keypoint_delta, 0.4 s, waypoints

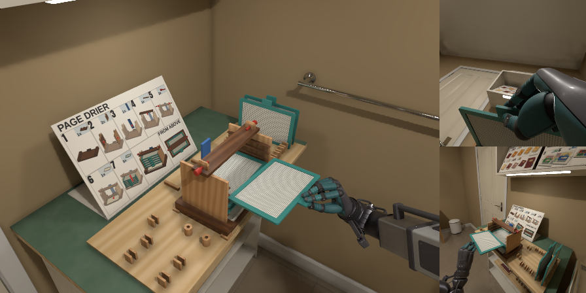R 230 559 572, -99 -3 -12, 3 -100 -3, 0, tips 15 38 122, 23 54 121, 6 53 123, -7 28 64, -16 31 56. Base. Camera 695, 1 57 82, 100 -2 0

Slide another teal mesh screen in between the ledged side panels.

R498500501499495501499504501t501523489i499491497m499490495r500500499l501500500 B500500500
